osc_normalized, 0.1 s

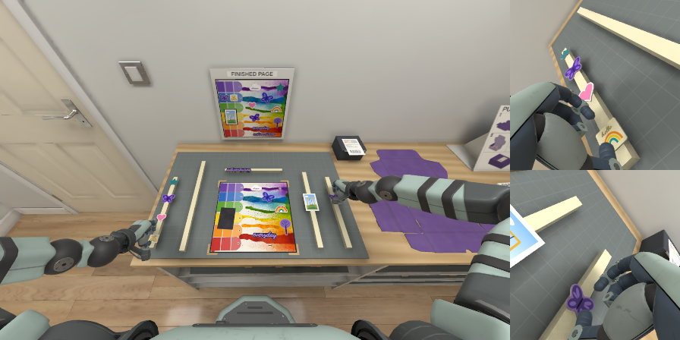R 530 -330 42, -1 0 -100, 100 1 -1, 16, tips 14 20 90, 14 59 91, 5 37 63, -8 34 56. L 365 360 42, 0 -1 -100, -100 -1 0, 20, tips 14 -17 90, 14 -62 91, 5 -37 63, -8 -34 55. Base. Head 0 50. Camera 131 0 683, 64 0 -76, 0 -100 0

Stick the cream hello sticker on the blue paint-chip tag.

[-0.003, 0.000, -0.002, 0.001, 0.001, -0.009, 0.60, 0.000, 0.000, 0.000, 0.000, 0.000, 0.000, 0.000, 0.000, 0.000, 0.000, 0.000, 0.000, 0.000, 0.002, -0.035, 0.000, 0.000, 0.000, 0.51, 0.000, 0.000, 0.000, 0.000, 0.000, 0.000, 0.000, 0.000, 0.000, 0.000, 0.000, 0.000, 0.000, 0.000, 0.000, 0.000, 0.000]
